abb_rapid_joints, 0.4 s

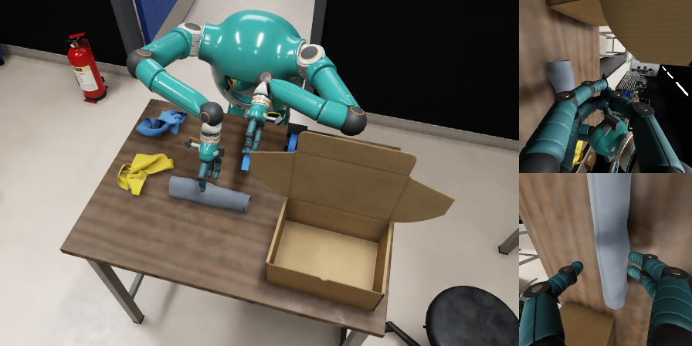R joints 137 42 -92 86 -89 77 77, 608 0 87, 37 -1 -93, -93 5 -37, 64, tips 0 -41 145, 12 40 146, -12 40 147. L joints 108 62 -54 141 -145 106 85, 538 117 193, 93 0 -38, 38 -4 93, 0, tips 0 2 145, 12 -6 147, -12 -2 146. Torso joints 352. Base. Camera 1329 351 1184, -58 -14 -80, -25 97 1
T_ROB_R: MoveAbsJ [137.1,41.6,-91.9,85.6,-89.5,76.7,77.1], vmax, fine, tool0;
T_ROB_R: g_MoveTo 64.3;
T_ROB_R: Set_thumb [0.0,-41.4,145.3];
T_ROB_R: Set_index [11.5,40.1,146.3];
T_ROB_R: Set_middle [-11.5,40.0,146.6];
T_ROB_L: MoveAbsJ [107.9,62.1,-54.1,140.7,-145.2,106.4,84.6], vmax, fine, tool0;
T_ROB_L: g_MoveTo 0.0;
T_ROB_L: Set_thumb [0.0,1.9,145.4];
T_ROB_L: Set_index [11.5,-6.0,147.3];
T_ROB_L: Set_middle [-11.5,-2.4,146.1];
Set_torso [351.7];
Set_base [0.0,0.0,0.0];

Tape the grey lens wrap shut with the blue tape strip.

T_ROB_R: MoveAbsJ [136.9,41.7,-91.9,86.2,-89.7,76.5,77.6], vmax, fine, tool0;
T_ROB_R: g_MoveTo 64.5;
T_ROB_R: Set_thumb [0.0,-41.5,145.3];
T_ROB_R: Set_index [11.5,40.6,146.1];
T_ROB_R: Set_middle [-11.5,40.5,146.7];
T_ROB_L: Set_thumb [0.0,-11.6,138.2];
T_ROB_L: Set_index [11.5,6.6,141.6];
T_ROB_L: Set_middle [-11.5,6.8,141.6];
